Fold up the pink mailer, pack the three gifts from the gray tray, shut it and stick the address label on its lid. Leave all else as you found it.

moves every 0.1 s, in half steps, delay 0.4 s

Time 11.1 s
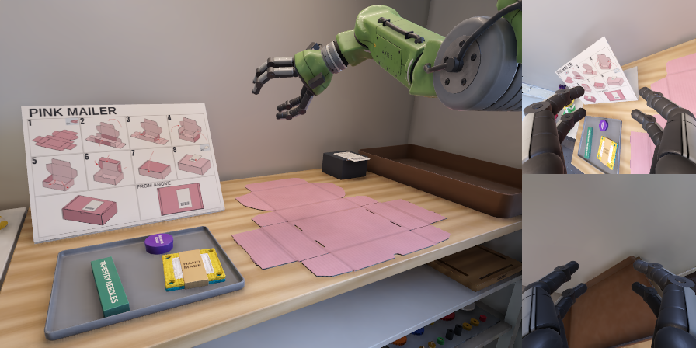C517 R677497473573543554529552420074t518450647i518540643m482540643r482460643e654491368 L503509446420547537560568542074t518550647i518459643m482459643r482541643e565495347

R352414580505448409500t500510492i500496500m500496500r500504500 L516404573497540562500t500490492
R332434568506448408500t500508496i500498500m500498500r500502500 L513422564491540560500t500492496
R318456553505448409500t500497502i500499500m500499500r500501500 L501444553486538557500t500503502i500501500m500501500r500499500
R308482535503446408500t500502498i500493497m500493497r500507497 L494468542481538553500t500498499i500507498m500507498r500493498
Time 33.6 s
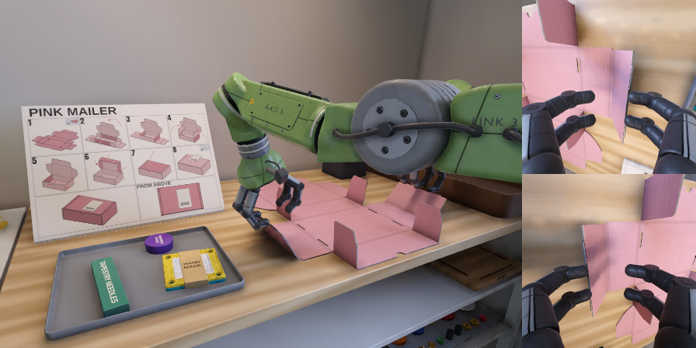C517 R605569460468593483418464456045t518467630i518528630m482528630r482468629e646514397 L512569411532593517418536456040t518530629i518474629m482474630r482528628e542510342

R454530474 L546528521m500499500
R459538475 L542536521t500501502i500502500m500502500r500502502
R461534479t500498501i500502501m500502501r500496502 L537532520
R467536478r500496502 L537536514t500501500i500499500m500499500r500501500
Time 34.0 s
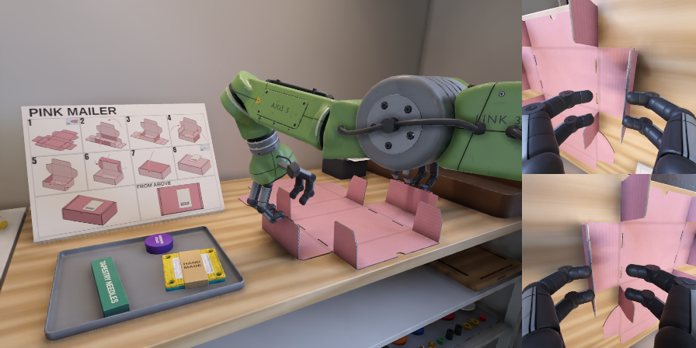C517 R597567456463591481420459457041t518473628i518529630m482529630r482474628e644514395 L520568415536591520420541457040t518527628i518471630m482471630r482526628e545511342

R474540481 L532540511
R479542485 L524542508
R489526492 L514526505
R498504496 L504504501r500500501
